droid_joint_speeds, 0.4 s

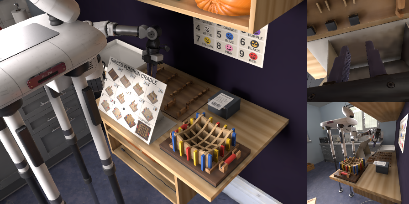R joints -59 102 83 125 64 94 -64, 570 -36 167, -24 -1 -97, -6 -100 2, 26. Torso joints 676. Base. Camera -325 -1027 1034, 52 59 -62, 68 -72 -11

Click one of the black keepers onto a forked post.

[-0.48, -0.02, 0.05, -0.13, 0.13, 0.14, 0.60, 0.77, 0.000, 0.000, 0.000, 0.000]
